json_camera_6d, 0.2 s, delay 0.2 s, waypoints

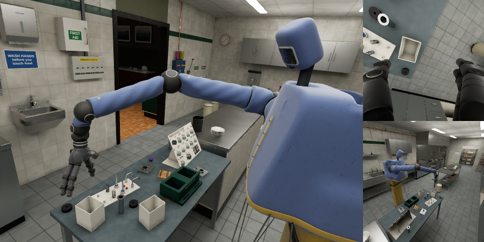R -478 286 941, -10 97 21, -18 19 -97, 152, tips 0 -92 177, 15 90 178, -15 90 178. Base. Camera 921, 8 -94 -34
{"arm": {"position": [-0.478, 0.286, 0.941], "rotation": [0.979, 0.134, -0.152, -0.176, 0.187, -0.967], "gripper": 0.152, "thumb": [0.000, -0.092, 0.177], "index": [0.015, 0.090, 0.178], "middle": [-0.015, 0.090, 0.178]}, "base": [0.000, 0.000, 0.000]}

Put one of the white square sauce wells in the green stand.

{"arm": {"position": [-0.473, 0.310, 0.990], "rotation": [0.922, 0.194, -0.336, -0.377, 0.247, -0.892], "gripper": 0.152, "thumb": [0.000, -0.092, 0.177], "index": [0.015, 0.090, 0.178], "middle": [-0.015, 0.090, 0.178]}, "base": [0.000, 0.001, 0.001]}
